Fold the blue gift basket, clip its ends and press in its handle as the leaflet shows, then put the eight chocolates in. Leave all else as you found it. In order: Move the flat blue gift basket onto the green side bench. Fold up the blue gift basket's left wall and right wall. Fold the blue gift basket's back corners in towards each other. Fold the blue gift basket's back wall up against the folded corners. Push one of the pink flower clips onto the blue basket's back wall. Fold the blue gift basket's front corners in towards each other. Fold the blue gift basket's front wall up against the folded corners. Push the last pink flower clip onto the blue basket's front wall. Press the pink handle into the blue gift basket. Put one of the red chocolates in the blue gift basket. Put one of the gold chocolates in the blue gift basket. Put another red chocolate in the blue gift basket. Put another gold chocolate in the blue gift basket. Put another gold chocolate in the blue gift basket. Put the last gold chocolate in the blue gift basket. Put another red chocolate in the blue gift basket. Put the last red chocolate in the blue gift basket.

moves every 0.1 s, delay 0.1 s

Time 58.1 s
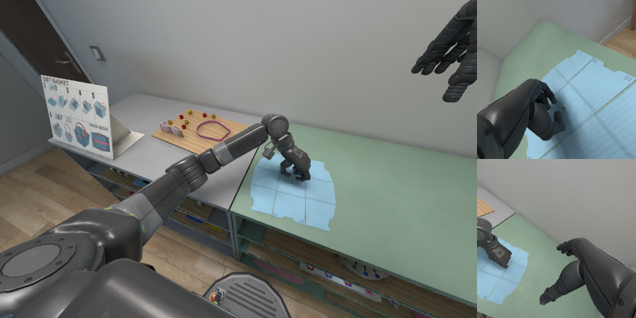C547 R585524320500600500539500592096t515488623i521606624m504606625r487607622l472604602e622521252 L554618342500600500411500546008t517470606i518436608m506457574r490459566l479461560e466592327 E522544

L461474515
L461481515
L473489510
hold
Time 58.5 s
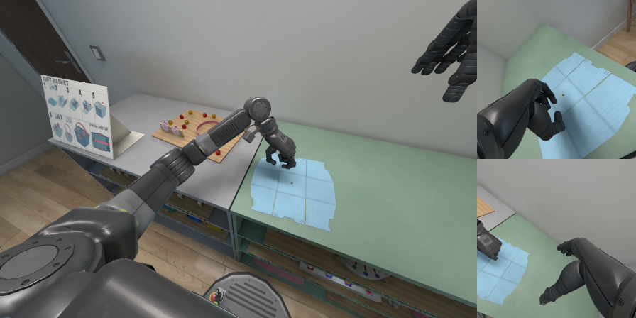C547 R585524320500600500539500592096t515488623i521606624m504606625r487607622l472604602e622521252 L539608348500600500411500546008t517470606i518436608m506457574r490459566l479461560e456588330 E522544

hold
hold
hold
L499499499
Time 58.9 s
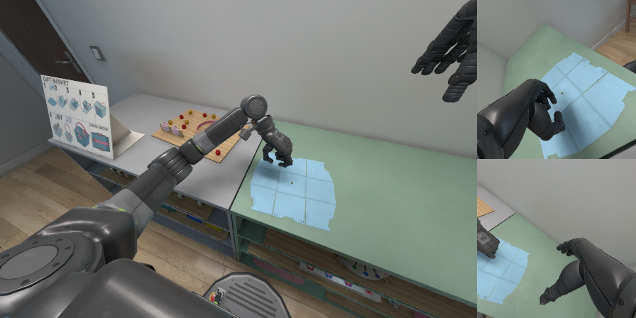C547 R585524320500600500539500592096t515488623i521606624m504606625r487607622l472604602e622521252 L538608349500600500411500546008t517470606i518436608m506457574r490459566l479461560e454587330 E522544

hold
Lt501503504i499496506m500500504
Lt501514514i499484515m499495523
Lt501528518i501469517m497472544
Lt500536512i504465509m498448544
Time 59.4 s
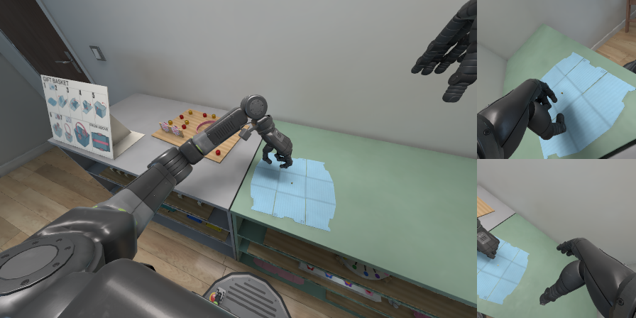C547 R585524320500600500539500592096t515488623i521606624m504606625r487607622l472604602e622521252 L538608349500600500411500546022t518478616i516426620m506456589r490459566l479461560e454587330 E522544

Lt498527504i505479502m498449527
Lt497514499i506489498m503463508
Lt497506498m503482500
hold
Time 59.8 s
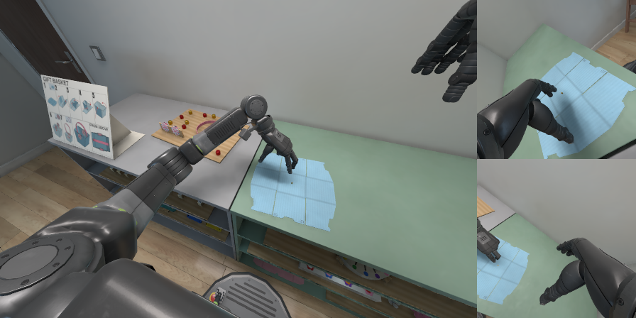C547 R585524320500600500539500592096t515488623i521606624m504606625r487607622l472604602e622521252 L538608349500600500411500546095t517510624i522397625m504402626r490459566l479461560e454587330 E522544

hold
Rr500499500 Lt500501500
Ri501500500m501500500r500480501l501492504
Ri502500500m502500500r501448487l503463506
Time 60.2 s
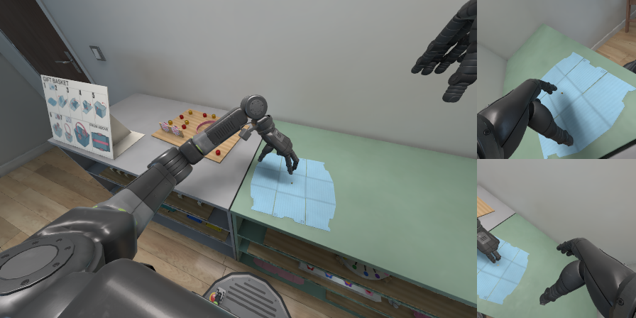C547 R585524320500600500539500592096t515488623i521606624m504606625r487606622l472604602e622521252 L538608349500600500411500546096t515513623i524394624m506394625r490459566l479461560e454587330 E522544

Rr502437457l507439486
Ri502500500r502458447l506446460
Rr502485460l505473455
Rr501499487l501496473
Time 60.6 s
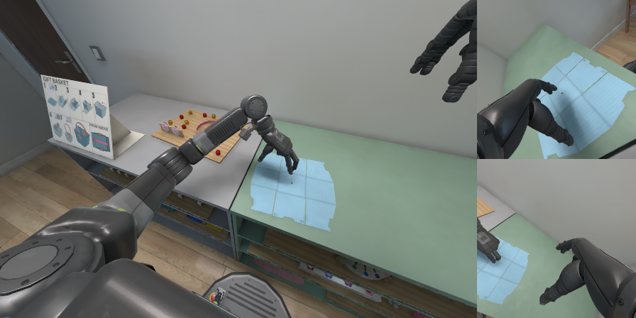C547 R585524320500600500539500592096t515488623i523605624m506606625r489540576l479539579e622521252 L538608349500600500411500546096t515512623i524394624m506394625r490459566l479461560e454587330 E522544

Rr500500498l500500491
Rr500500498
R498499499r500501497l500500498
R496501499500499502500r500500498
R493503500499497504500r500500498l500500498
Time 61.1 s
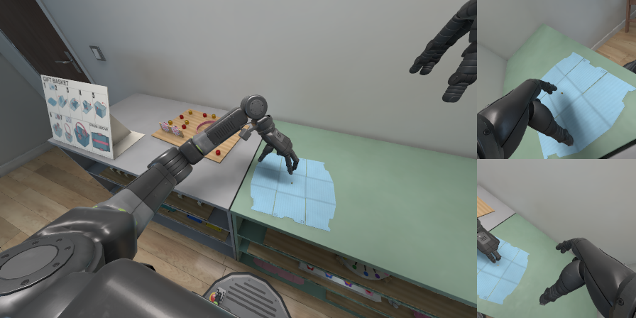C547 R584524320500600500539500592096t515488623i524605624m506606625r490540567l479539562e622521252 L538608349500600500411500546096t515512623i524394624m506394625r490459566l479461560e454587330 E522544

R490505501499496506500r500500499l500500498e501502500
R486506502498495508500e501502500
R482507501498494510500e502506501
R479508501498492513500e502507502
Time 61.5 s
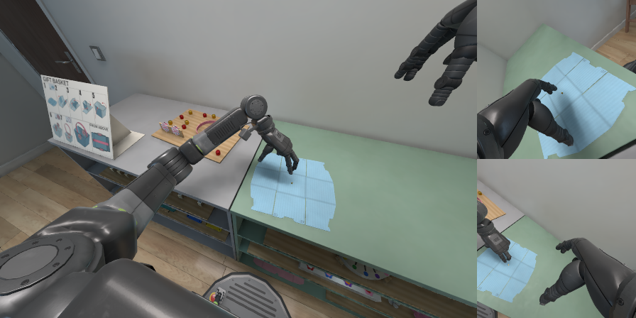C547 R580527320490600498533505594096t515488623i524605624m506606625r490540566l478539560e622522252 L538608349500600500411500546096t515512623i524394624m507394625r490459566l479461560e454587330 E522544

R475509500497492515500e503509501
R472508499497491518500e503509501 Le499497502
R469506498496491521500e504512501
R467502496496491524500e504512501
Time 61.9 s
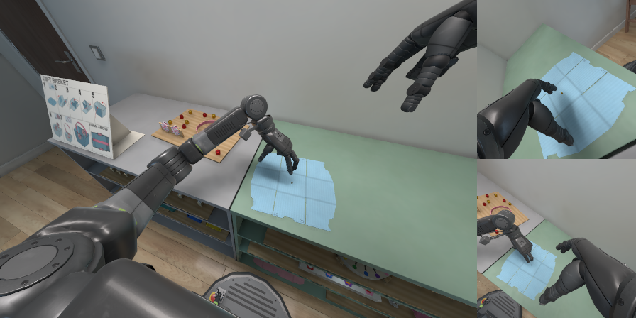C547 R569530321469595492519515597096t515488623i524605624m506606625r490540566l478539560e623525252 L538608349500600500411500546096t515512623i524394624m507394625r490459566l479461560e454587330 E522544

R465499495494492526500e504513501
R464495494494492529500e504513501
R465489493493493532500e505516500
R468483493491495535500e505517500
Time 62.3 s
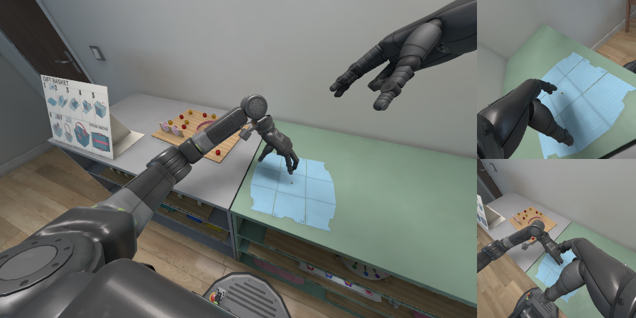C547 R554529319438576480500525597096t515488623i524605624m506606625r490540566l478539560e625530253 L538608349500600500411500546096t515512623i524394624m507394625r490459566l479461560e454587330 E522544

R472477494490496537500e505518499
R477469497488498540500e505517499
R485465500486500541500e505520499
R494459505484502542500e504518499
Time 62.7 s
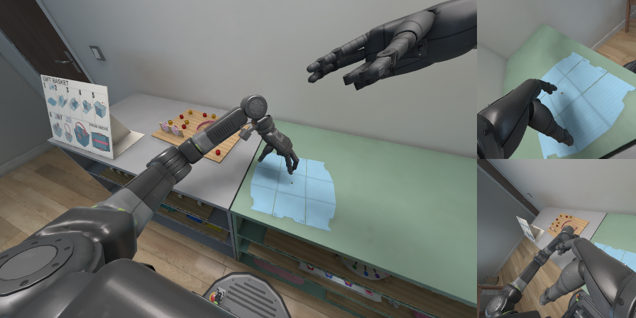C547 R542518317410531469479533592096t515488623i524605624m506606625r490540566l478539560e627536253 L538608349500600500411500546096t515512623i524394624m507394625r490459566l479461560e454587330 E522544

R504458510482503543500e504518498
R513458516481504543500e504517497
R521464521479505542500e504520497
R528470525476506541500e503519498
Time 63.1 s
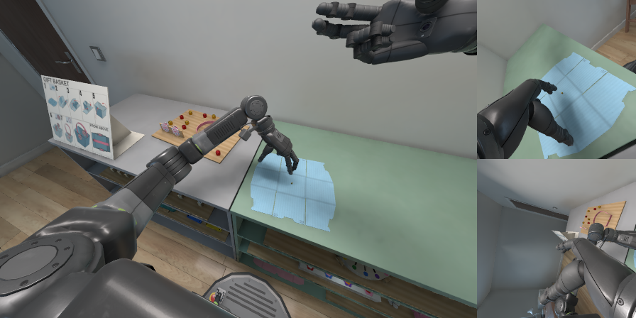C547 R545499322409468473462537585096t515488623i524605624m506606625r490540566l478539560e628543252 L538608349500600500411500546096t515512623i524394624m507394625r490459566l479461560e454586330 E522544

R532476527475506539500e503515496
R533485528474505536500e503511495
R531494530473504534500e502510497
R529503530472503531500e502509497
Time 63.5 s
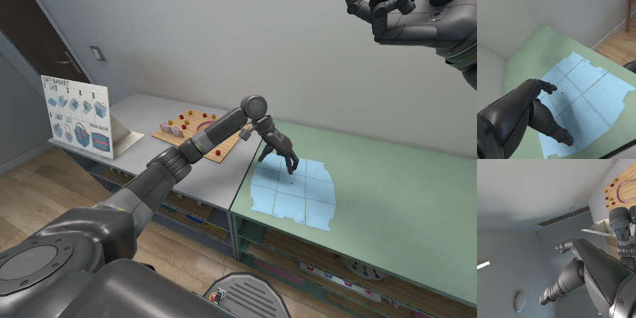C547 R559489334439421499447540575096t515488623i524605624m506606625r490540566l478539560e629549250 L538608349500600500411500546096t515512623i524394624m507394625r490459566l479461560e454587330 E522544

R526511530472502529500e501508498
R524517531471502527500e501506498
R523525532469501526500e501505498
R523534532466501526500e500506500
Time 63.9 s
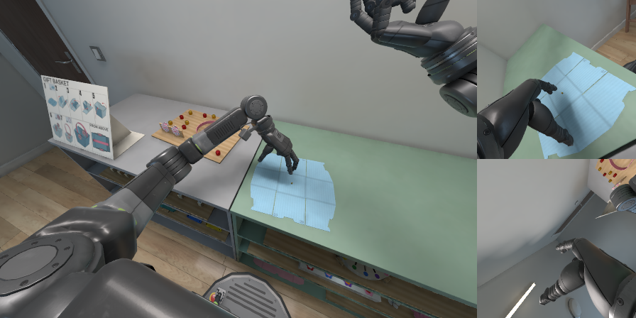C547 R570492347471409530434542562096t515488623i524605624m506606625r490540566l478539560e630552249 L538608349500600500411500546096t515512623i524394624m507394625r490459566l479461560e454587330 E522544

R525541532464501527500e501508498
R526551531461501527500
R527560529460501528500e500508499
R527568524458502529500e500511499
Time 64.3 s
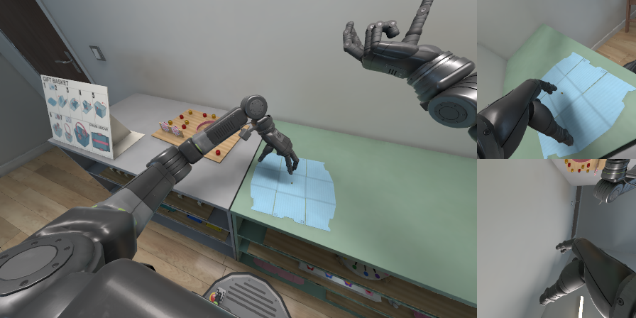C547 R584513363506436576417539540096t515488623i524605624m506606625r490540566l478539560e630555248 L538608349500600500411500546096t515512623i524394624m507394625r490459566l479461560e454587330 E522544

R525576517456501530500e500514498
R522577507456501529500e500513498
R518578498456500530500
R512576489458500529500
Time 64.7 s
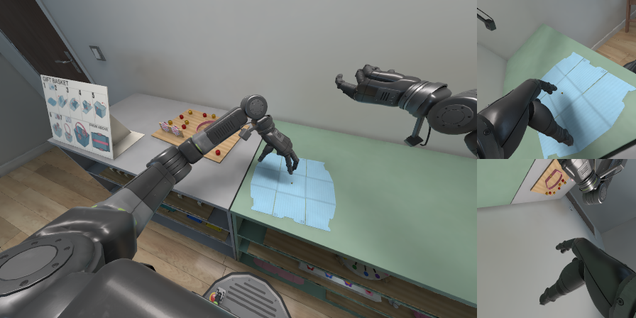C547 R595547370523497597405519523096t515488623i524605624m506606625r490540566l478539560e630560247 L538608348500600500411500546096t515512623i524394624m507394625r490459566l479461560e454586330 E522544

R507571480459499528500
R502563473460497527500
R499555468463496527500
R496546465466496526500
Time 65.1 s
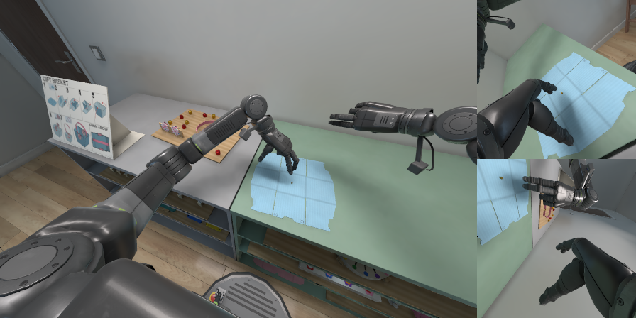C547 R597577361509556582402490517096t515488623i524605624m506606625r490540566l478539560e631565245 L538608348500600500411500546096t515512623i524394624m507394625r490459566l479461560e454586330 E522544

R495536464469495524500
R495526465472494522500
R495519467476494520500
R495513469479495518500
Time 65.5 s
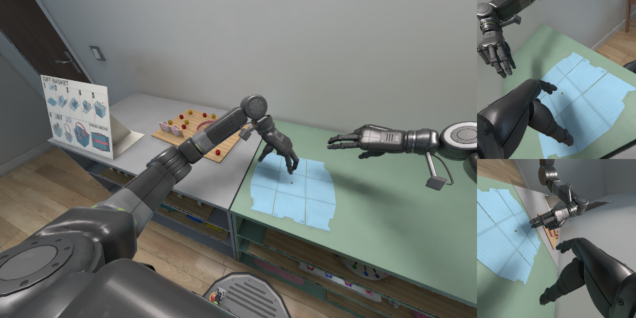C547 R594593346480583552408465520096t515488623i524605624m506606625r490540566l478539560e630570243 L538608348500600500411500546096t515512623i524394624m507394625r490459566l479461560e454586330 E522544

R496508471482495516500
R498504475485495515500
R499502479487495513500e500502499
R499500482490496511500
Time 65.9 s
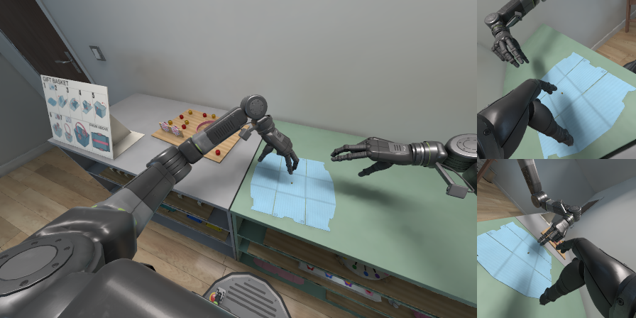C547 R592596334457585530417450524096t515488623i524605624m506606625r490540566l478539560e630573241 L538608349500600500411500546096t515512623i524394624m507394625r490459566l479461560e454586330 E522544

R499499485492496508500
R499499489494497506500
R499499493496498504500
R499499496
